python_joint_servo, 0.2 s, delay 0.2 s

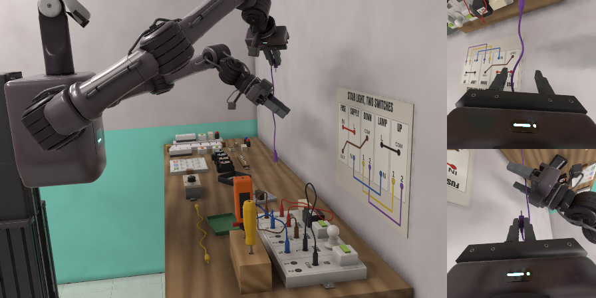R joints 119 9 -83 52 -67 24 89, 649 88 483, 37 65 -67, -87 50 0, 10. L joints 97 45 -78 93 -58 -15 109, 682 121 324, 71 -33 -62, 42 91 0, 59. Torso joints 694. Base. Camera 337 -1224 546, 11 97 -23, 99 -12 -5
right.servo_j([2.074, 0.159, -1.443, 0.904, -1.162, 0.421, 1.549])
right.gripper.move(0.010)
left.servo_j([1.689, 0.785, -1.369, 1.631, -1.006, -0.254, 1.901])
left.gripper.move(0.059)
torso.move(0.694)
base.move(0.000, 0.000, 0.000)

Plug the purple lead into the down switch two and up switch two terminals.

right.servo_j([2.073, 0.159, -1.444, 0.903, -1.161, 0.421, 1.549])
right.gripper.move(0.000)
left.servo_j([1.644, 0.826, -1.362, 1.592, -1.010, -0.170, 1.869])
left.gripper.move(0.023)
